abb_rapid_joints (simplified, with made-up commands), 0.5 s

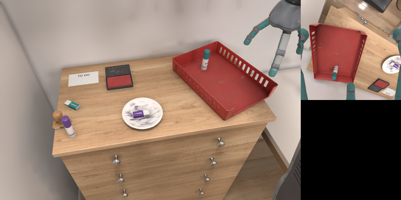R joints 20 13 78 -35 108 -145, 471 -153 287, 0 0 -100, 0 100 0, 142, tips 0 -82 147, 71 41 147, -71 41 147. Torso joints 519. Camera 5 273 682, 67 -11 -74, -18 -98 -1
MoveAbsJ [20.4,13.1,77.9,-34.6,108.1,-145.0], v10, fine, tool0;
g_MoveTo 142.1;
Set_thumb [0.0,-81.8,146.7];
Set_index [70.7,40.7,146.8];
Set_middle [-70.7,40.7,146.8];
Set_torso [518.7];

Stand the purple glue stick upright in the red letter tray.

MoveAbsJ [17.1,11.9,80.6,-33.6,106.0,-140.1], v40, fine, tool0;
g_MoveTo 121.4;
Set_thumb [0.0,-68.3,146.1];
Set_index [58.7,34.2,146.2];
Set_middle [-58.7,34.2,146.2];
